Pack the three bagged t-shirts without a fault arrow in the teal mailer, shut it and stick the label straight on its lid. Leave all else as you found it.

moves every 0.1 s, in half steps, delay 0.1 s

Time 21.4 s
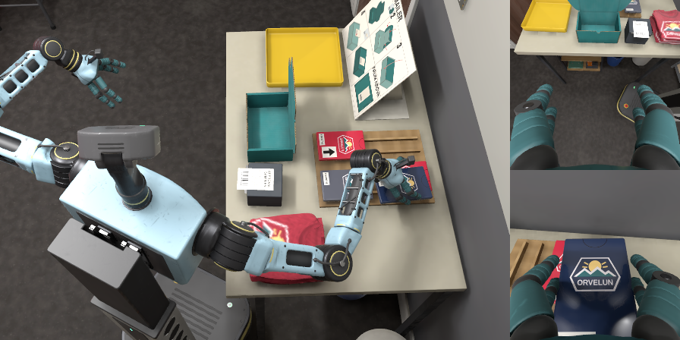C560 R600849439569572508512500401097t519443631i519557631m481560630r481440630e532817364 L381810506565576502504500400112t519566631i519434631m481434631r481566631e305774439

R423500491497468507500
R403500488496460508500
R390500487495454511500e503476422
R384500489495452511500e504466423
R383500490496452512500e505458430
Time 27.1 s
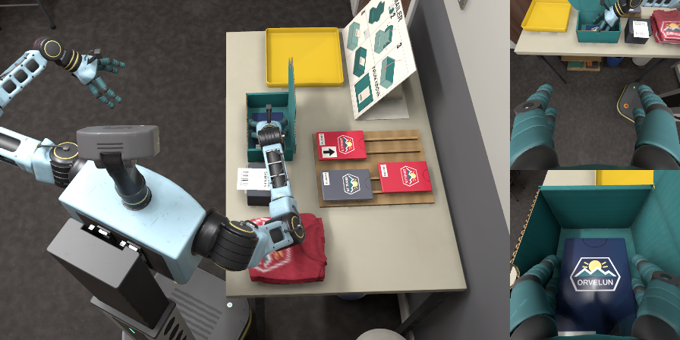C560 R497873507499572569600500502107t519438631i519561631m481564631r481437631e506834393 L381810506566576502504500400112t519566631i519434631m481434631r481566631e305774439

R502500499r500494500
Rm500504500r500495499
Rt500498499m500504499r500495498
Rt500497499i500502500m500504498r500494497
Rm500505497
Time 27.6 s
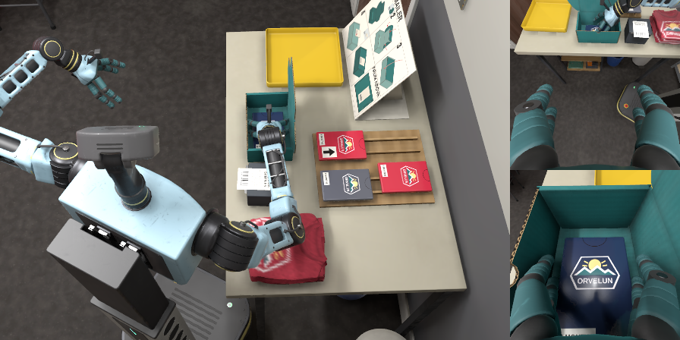C560 R497873507499572569600500502112t519435632i519565631m481565633r481435633e506834393 L381810506566575502504500400112t519566631i519434631m481434631r481566631e305774439

hold
R499500498498500501500t500497499i500503499m500505497r500494497
R499498498484500499500m500506497
R500494500468500500500m500506497r500493497
R502490499456500500500i500504498m500506496
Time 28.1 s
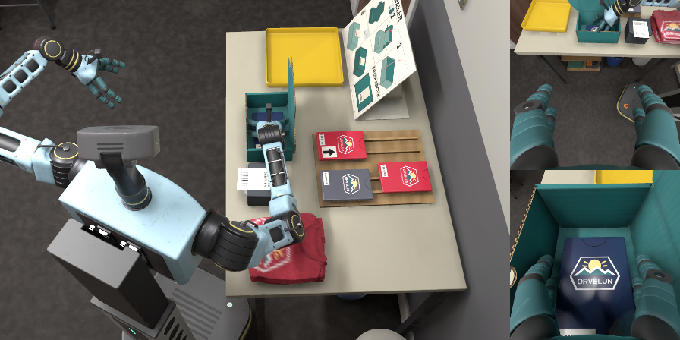C560 R497873507499577564600500502112t519435632i519564632m481565632r481435632e505832396 L381810506565576502504500400112t519566631i519434631m481434631r481566631e305774439

R502486499453500499500t500499499i500502499m500503498r500497498
R500482497466500500500t500507502i500490503m500491503r500510503
R499474496483500500500t500515504i500478505m500478505r500523505
R499458496503500500500t500519504i500472505m500471505r500529505
R500440497519500499500t500495498i500507497m500505498r500495498
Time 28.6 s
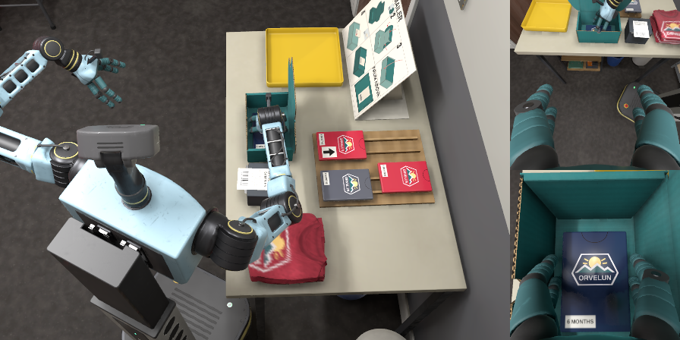C560 R497869507499588547600500502084t519447635i519548636m481551635r481449636e504826405 L381810506566575502504500400112t519566631i519434631m481434631r481566631e305774439

R503416498533500501500i500517495
R497400492540500501500m500519495r500481495e532514452
R479404471537502501500
R457424442527504500500
R437452415513508501500r500499499
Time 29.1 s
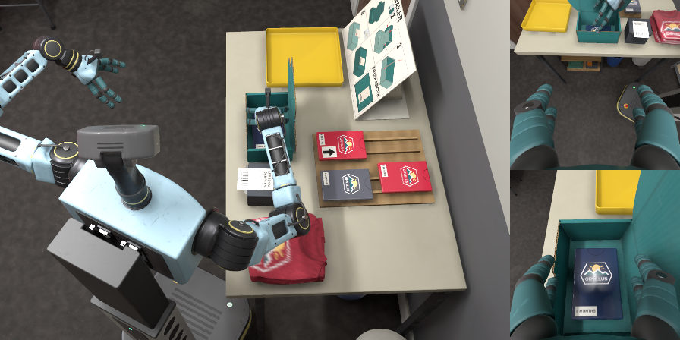C560 R494852504500575566600500501112t519436631i519564632m481564631r481436632e510830395 L381810506566575502504500400112t519566631i519434631m481434631r481566631e305774439

R431474392501514502500
R450490378492526503500e496532439
R477496371490536503500e499528437
R507500375488544504500e502522437
R526504381488548504500e500518438
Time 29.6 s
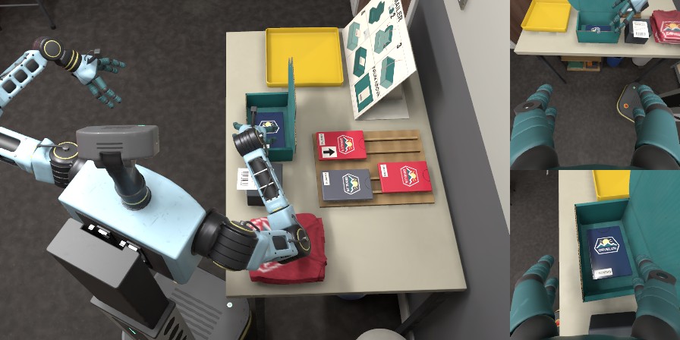C560 R486848480511577563598501483112t519436631i519564631m481565631r481436631e510836381 L381810506566575502504500400112t519566631i519434631m481434631r481566631e305774439

R536504389489550505500e499516444
R542504389488552504500e499512444
R543504391490552503500e499510447
R548504392490552503500e499506444
R565504398491552501500e506502439
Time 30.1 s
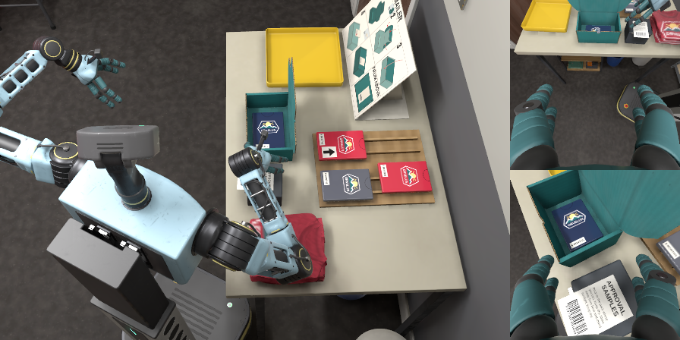C560 R495849458529581551586501449112t519436631i519564631m481565631r481436631e510839369 L381810506566575502504500400112t519566631i519434631m481434631r481566631e305774439

R583504407493550500500e514494436
R607502426496544498500e524484437
R627502447501538494500e529476438
R639502465504532492500e531470444
R645500473506528491500e531468451
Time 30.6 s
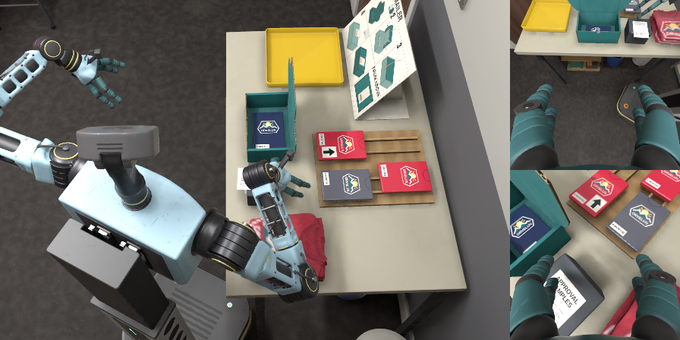C560 R516850444543582539567500426112t519436631i519564631m481565631r481436631e515835355 L381810506566575502504500400112t519566631i519434631m481434631r481566631e305774439

R647498479506526491500e529470458
R648498481506524488500t500498500i500502500m500501500r500498500e526472467
R647500486506526488500e522476479
R647502493505528489500i500501500m500501500e519482496
R646508505504530492500e518488522
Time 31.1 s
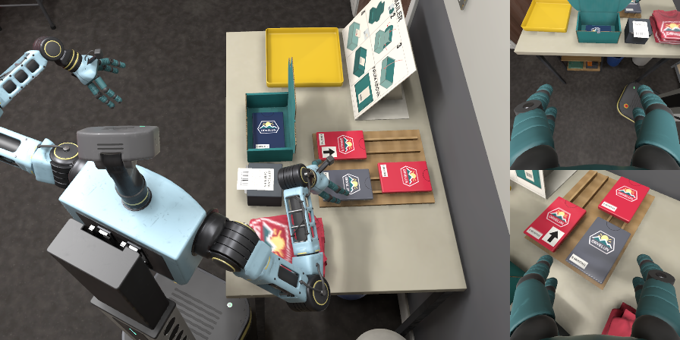C560 R547850441554577533553500415112t519434631i519566631m481566631r481434631e520830349 L381810506566575502504500400112t519566631i519434631m481434631r481566631e305774439

R645512517504532492500
R643516529504534492500
R641516537503536493500
R640518538503538493500
R639518541503538493500
